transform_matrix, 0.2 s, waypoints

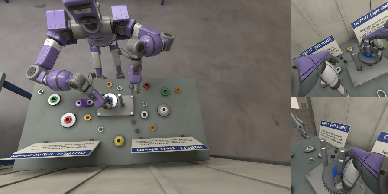R 567 34 120, -11 47 -87, 97 24 1, 17, tips 17 23 109, 23 65 108, 6 45 62, -10 43 56. L 513 189 205, -2 -8 -100, -100 7 1, 96, tips 15 12 123, 21 -106 124, 4 -106 125, -13 -107 122. Base. Camera 874 152 944, -33 12 -93, 19 98 6
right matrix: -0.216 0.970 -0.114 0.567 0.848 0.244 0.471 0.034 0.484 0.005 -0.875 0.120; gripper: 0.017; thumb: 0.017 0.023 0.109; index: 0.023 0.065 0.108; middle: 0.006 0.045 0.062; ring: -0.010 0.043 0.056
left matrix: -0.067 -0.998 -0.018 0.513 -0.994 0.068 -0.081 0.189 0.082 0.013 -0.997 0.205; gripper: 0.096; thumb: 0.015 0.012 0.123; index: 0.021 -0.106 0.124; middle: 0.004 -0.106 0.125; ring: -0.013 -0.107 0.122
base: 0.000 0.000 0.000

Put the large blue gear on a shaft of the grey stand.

right matrix: -0.216 0.969 -0.117 0.568 0.847 0.245 0.471 0.035 0.486 0.003 -0.874 0.090; gripper: 0.002; thumb: 0.021 0.047 0.097; index: 0.022 0.046 0.096; middle: 0.006 0.045 0.063
left matrix: -0.067 -0.998 -0.019 0.514 -0.994 0.068 -0.081 0.190 0.082 0.014 -0.997 0.205
